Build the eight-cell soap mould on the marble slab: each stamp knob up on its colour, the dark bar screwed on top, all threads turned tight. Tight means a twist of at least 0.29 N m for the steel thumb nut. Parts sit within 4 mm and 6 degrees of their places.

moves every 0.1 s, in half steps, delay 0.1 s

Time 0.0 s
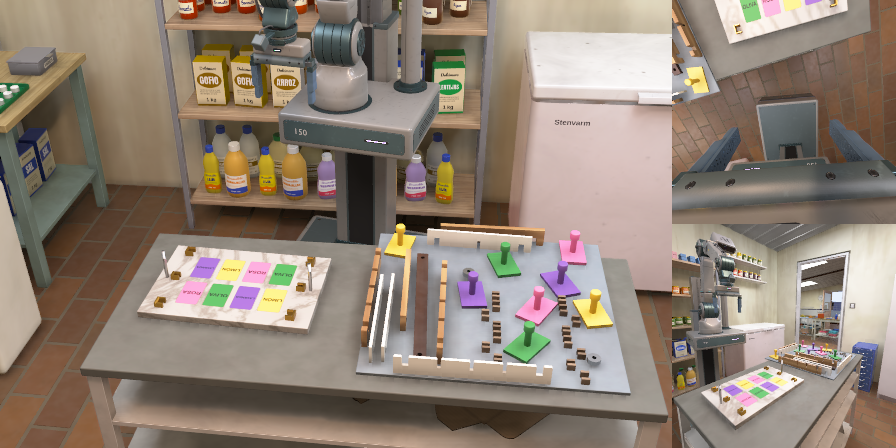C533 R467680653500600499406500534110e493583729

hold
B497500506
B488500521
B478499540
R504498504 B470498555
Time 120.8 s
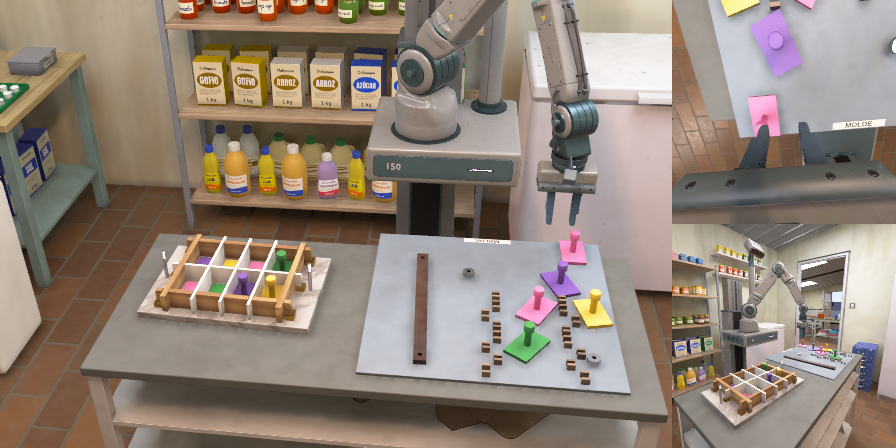C533 R612732606500600500401500515035e589602653

R520512504
hold
R502500500
hold
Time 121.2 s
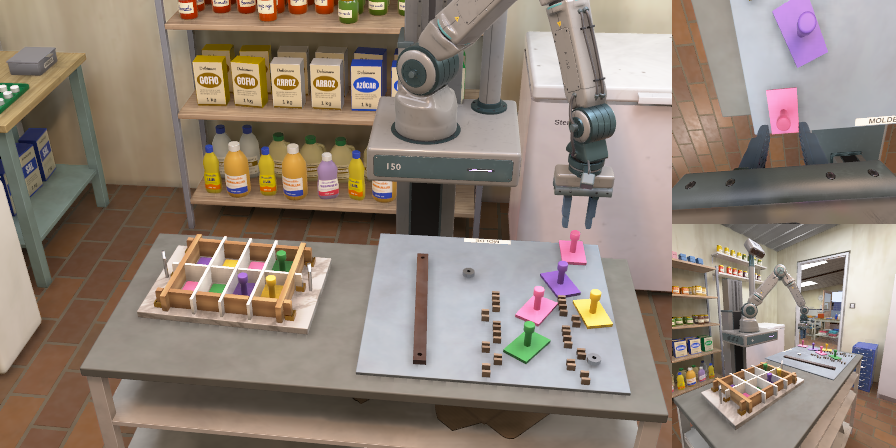C533 R618735607500600500401500515035e594605653

R500502500
R500516500
R498534498
R498540498
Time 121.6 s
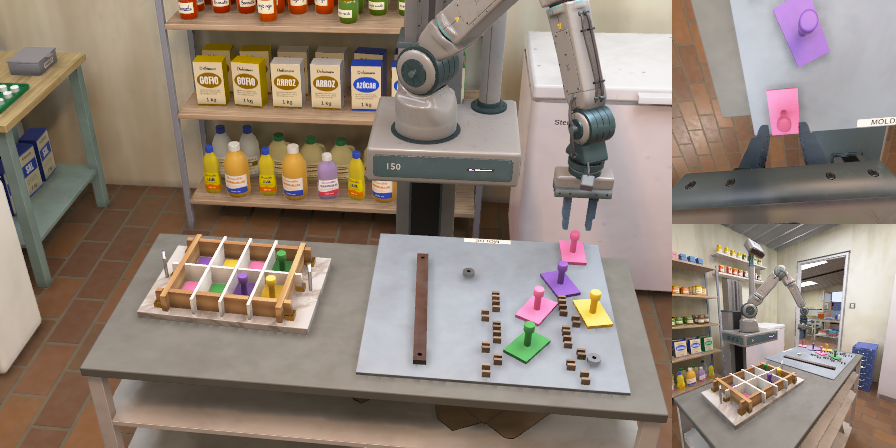C533 R618737607501600499401501514035e594605652

R500532500
R500516502
R500506500
hold
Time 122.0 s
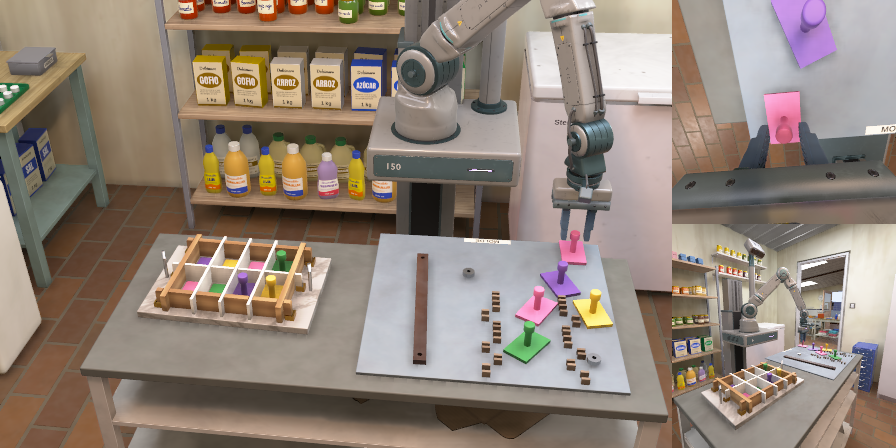C533 R618743607501600500401501515035e596609649

R500500500500500500465
hold
hold
hold
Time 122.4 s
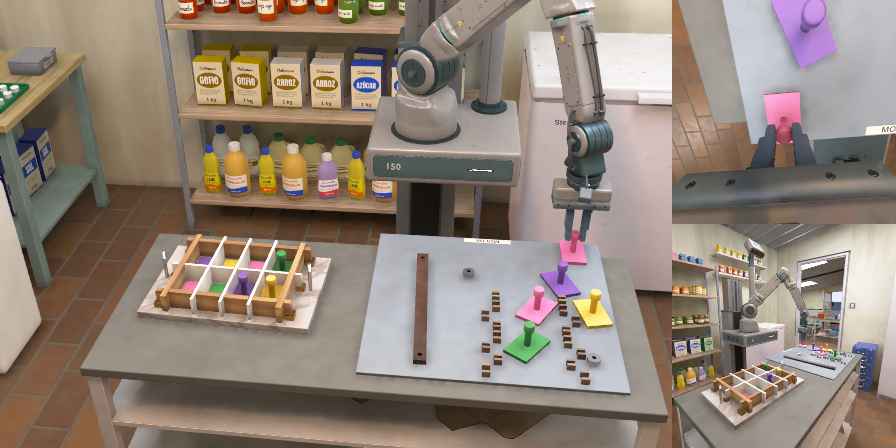C533 R618743607501600500401501515018e596609648

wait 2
R500482500
R498464500
R492444498
R482436498
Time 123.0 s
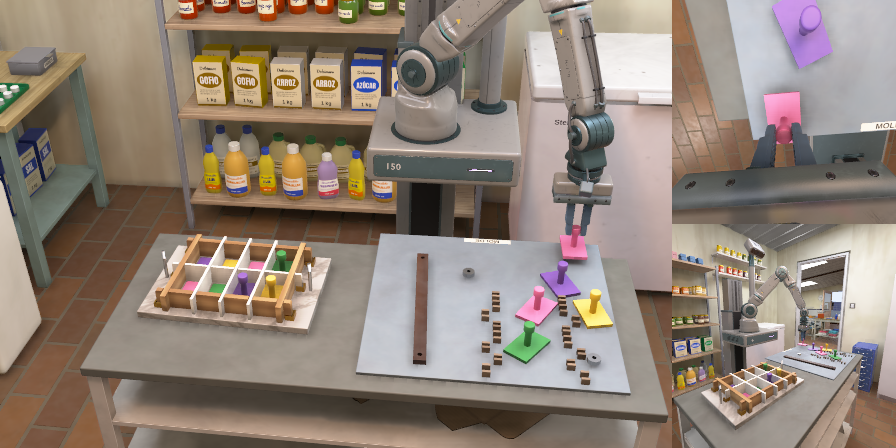C533 R618738607501600500401501514018e595607650

R464434497
R444440497
R422450495
R404458494
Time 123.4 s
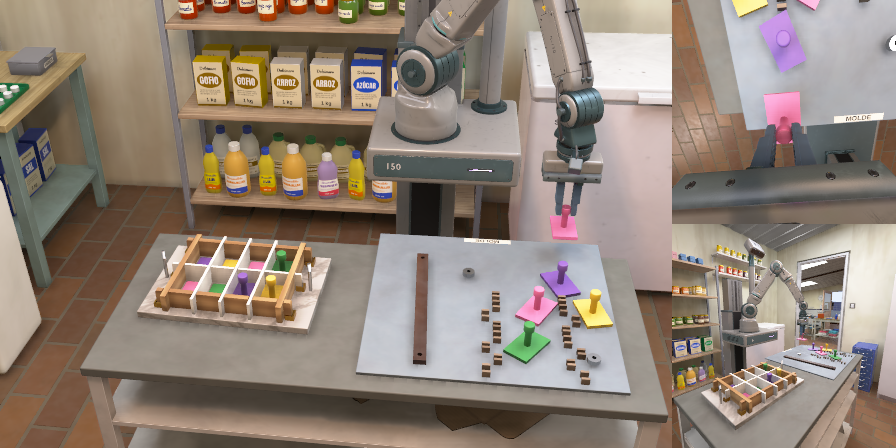C533 R609725606501600499401501515018e586599656

R388468492
R376478490
R368488489500502502500
R368494489
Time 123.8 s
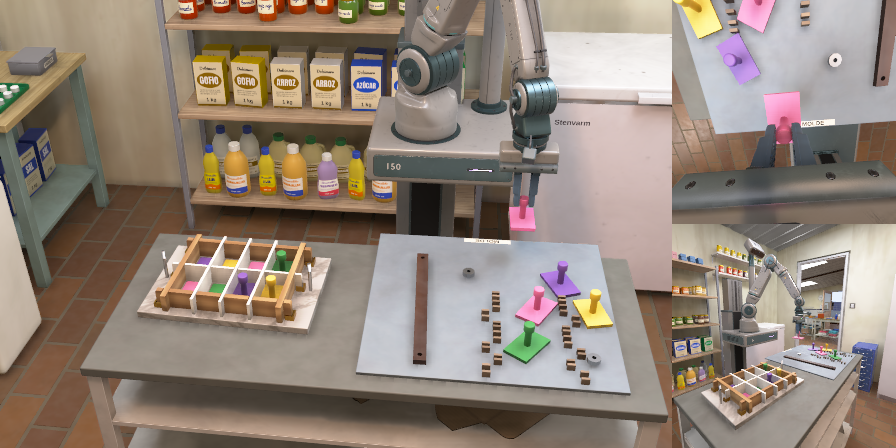C533 R585719605501600499401501515018e573592659

R368498491500502500500
R366500493
R366500491
R368500491500502502500
